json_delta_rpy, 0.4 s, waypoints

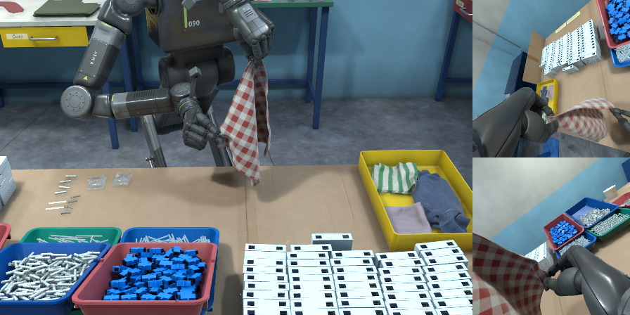R 476 -142 171, 83 49 -26, 53 -84 10, 0, tips 16 40 125, 19 52 126, 6 45 63, -10 43 56, -22 42 51. L 493 -52 368, -15 25 -96, -97 -20 10, 0, tips 15 -40 123, 16 -54 124, 7 -45 63, -10 -43 56, -22 -42 51. Base. Camera 1482 -571 808, -76 36 -53, 43 90 -1

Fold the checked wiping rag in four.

{"right": {"position": {"x": -1.9, "y": -18.0, "z": 6.6}, "rotation": {"roll": -1.0, "pitch": 0.0, "yaw": 13.0}, "thumb": {"thumb_x": 1.0, "thumb_y": 15.4, "thumb_z": -5.5}, "index": {"index_x": 0.7, "index_y": -15.2, "index_z": -6.0}, "middle": {"middle_x": 0.0, "middle_y": -0.3, "middle_z": 0.1}, "ring": {"ring_x": -0.1, "ring_y": 0.3, "ring_z": -0.3}, "little": {"little_x": 0.7, "little_y": -0.8, "little_z": 0.5}}, "left": {"position": {"x": -11.3, "y": 0.8, "z": -4.1}, "rotation": {"roll": -1.6, "pitch": -0.9, "yaw": 1.0}, "thumb": {"thumb_x": 0.3, "thumb_y": -8.5, "thumb_z": -3.0}, "index": {"index_x": 1.3, "index_y": 8.3, "index_z": -3.1}, "ring": {"ring_x": -0.2, "ring_y": 0.0, "ring_z": -0.1}, "little": {"little_x": 0.4, "little_y": 0.0, "little_z": -0.1}}}
